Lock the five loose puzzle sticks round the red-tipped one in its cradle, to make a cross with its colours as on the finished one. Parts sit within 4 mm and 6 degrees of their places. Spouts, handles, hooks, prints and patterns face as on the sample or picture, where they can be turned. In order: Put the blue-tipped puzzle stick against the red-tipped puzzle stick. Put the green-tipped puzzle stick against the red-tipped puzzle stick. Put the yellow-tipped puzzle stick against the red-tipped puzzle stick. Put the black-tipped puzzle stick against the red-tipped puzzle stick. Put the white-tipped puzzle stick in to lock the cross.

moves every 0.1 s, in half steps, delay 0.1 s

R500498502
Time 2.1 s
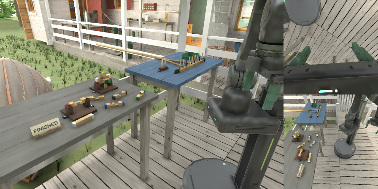C526 R583561373500600500496500400110e621477454

B503501500
R500500502 B510505500
B520510500
B530514500
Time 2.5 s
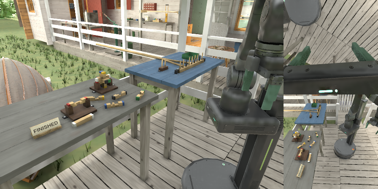C526 R581561372499600500496500400110e619477453

B539518500
B546521500
B552524500
B556526500
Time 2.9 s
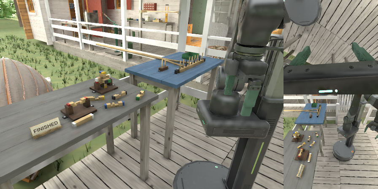C526 R562561364500600501496501400110e603477446

B558527500
B559528500
B558527500
B556526500
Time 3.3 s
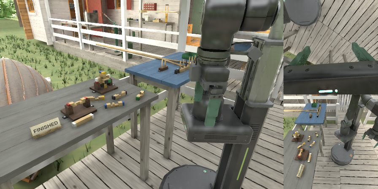C526 R535561353500600501496501400110e577477435

B551524500
B545521499
B538517500
B530514501
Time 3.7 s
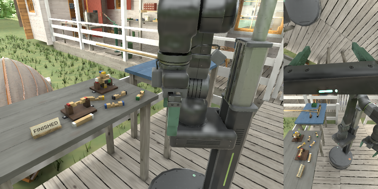C526 R513561344500600501496501400110e553477425

R503498504 B520509501
B509505500
hold
hold
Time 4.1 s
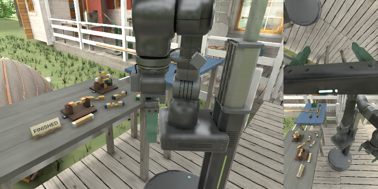C526 R505561341500600501496501400110e544477422

hold
hold
hold
hold
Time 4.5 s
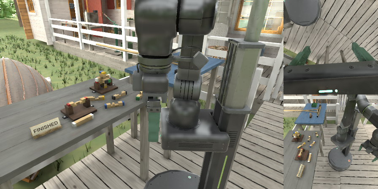C526 R506561341500600501496501400110e544476422

R501500506500500500460
R497508527499506494460
R493518552496512489460
R486526580493520485460
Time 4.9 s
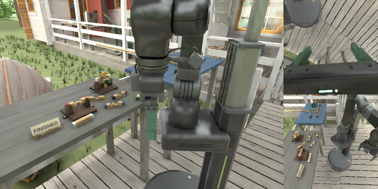C526 R505563345503600500493500400094e544476423

R484532597493526483461
R481536605493532483500
R481538605493534485500
R483538605492538487500
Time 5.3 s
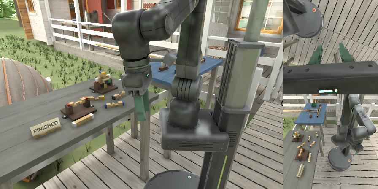C526 R500570366515599492472497404044e545474435

R483538605492542487500
R483538605492544489500
R481538605490548492500
R481536605491552494500
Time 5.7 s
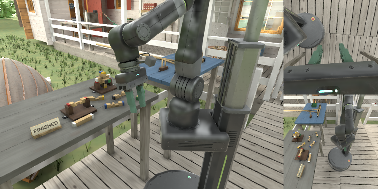C526 R496579388520596479442494419044e550474444

R481538605491556494500
R481540605491560494500
R481538607493564495500
R481538605493566497500
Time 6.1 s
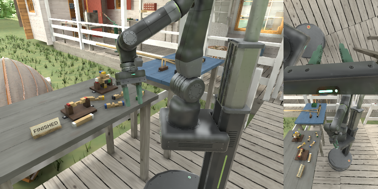C526 R491588411512592464412493453044e555474446

R481538605493566497500
R479540606493566497500
R479540606494568499500
R479540608496568499500
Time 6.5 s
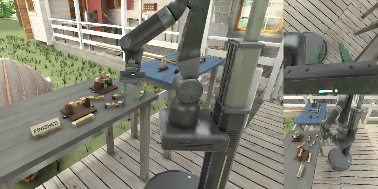C526 R486596434494590456400494502044e552474444

R478542612496566499500
R477544614496564499500
R477544614496562499500
R476544612496558499500
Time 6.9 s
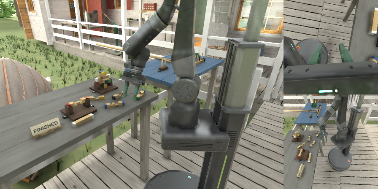C526 R481606458473588460414496550044e539475449

R477546614496554501500
R477546614496550501500
R476548612496546503500
R474550609496542503500
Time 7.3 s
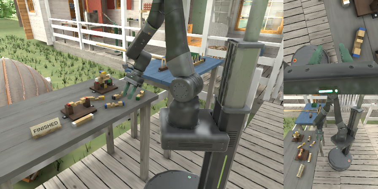C526 R476616482459586470441499580044e525479465

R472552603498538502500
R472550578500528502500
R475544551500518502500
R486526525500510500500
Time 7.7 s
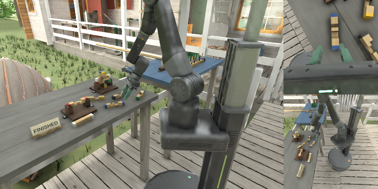C526 R470627501451585480462500593044e515487482

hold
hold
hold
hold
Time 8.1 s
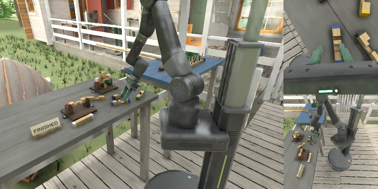C526 R469629503451585482465500594044e512490486

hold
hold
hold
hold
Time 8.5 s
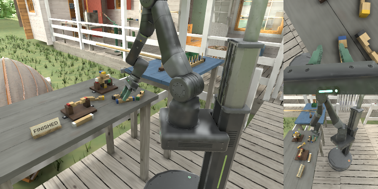C526 R469629503451585482465500594044e512490486

R509484506501498504500
R519472517501498506500
R537476534501500504500
R552486547500502502500
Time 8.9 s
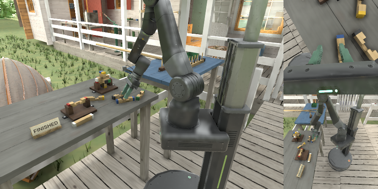C526 R472625506449584482464498593044e515488485

R557498556
R553510555500500498500
R529524535499498496500
R505532513499494496500
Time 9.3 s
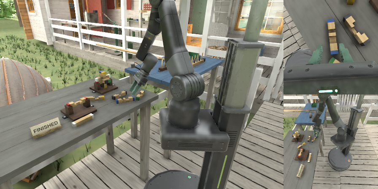C526 R483626517449584482465499594044e522489491

R496522503499496496500
hold
R502500500500500500500
hold
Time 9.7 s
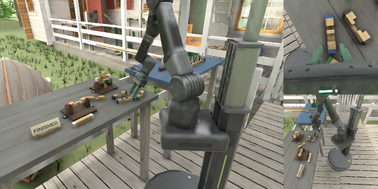C526 R482629518451585480463500593044e520492496

R502502500
R502508502
R501516504
R494524503500498500500
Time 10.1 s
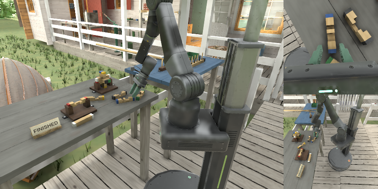C526 R482631518451585480463500593044e519493496

R489528498
R489528496
R489522496
R495512497
